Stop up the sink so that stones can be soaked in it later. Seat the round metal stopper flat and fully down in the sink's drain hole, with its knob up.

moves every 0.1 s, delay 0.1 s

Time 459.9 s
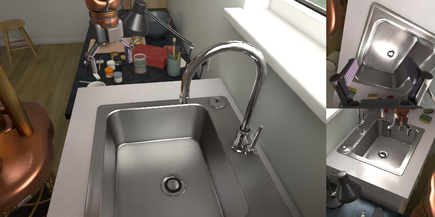C540 R464586398500600500583500556096e410517376

hold
R503501501500499499500
R508502503500496498493
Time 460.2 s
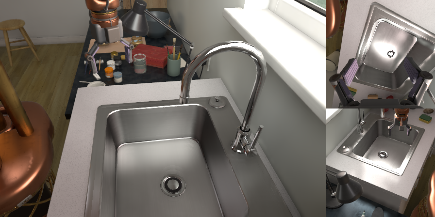C540 R464586398500600500583500556096e410517377

R515505506500493496500
R522508509500489494491
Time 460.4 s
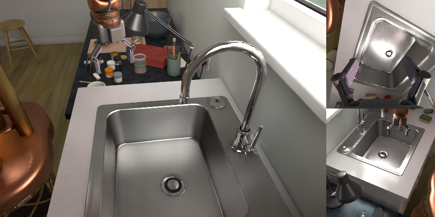C540 R467587400503600500580498560089e412518378

R528510512500486492500
R533510513500485491493
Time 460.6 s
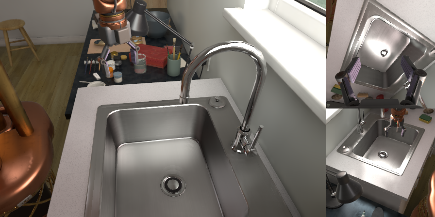C540 R473589402508600500573494568085e414520380

R534511514499484490500
R534511514498484490492
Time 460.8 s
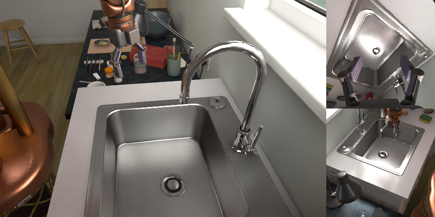C540 R480592405514599501564490576079e418523382

R533511514498484490500
R533511514498484490492
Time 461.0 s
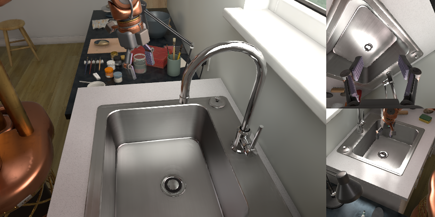C540 R487594408520598501555488583074e421525385

R534511514497485489500
R534512514496485490492
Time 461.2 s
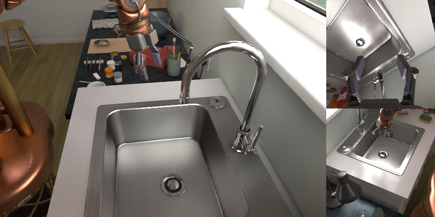C540 R495596411526596502544486589068e424528387

R534512513496485490500
R533512513496485490493
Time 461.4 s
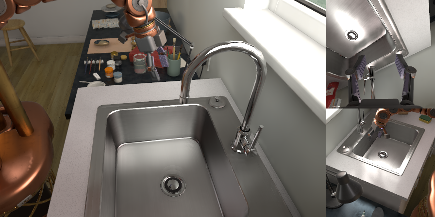C540 R502599414532595502533487593062e427531390

R534512514495485489500
R536514515494485489493
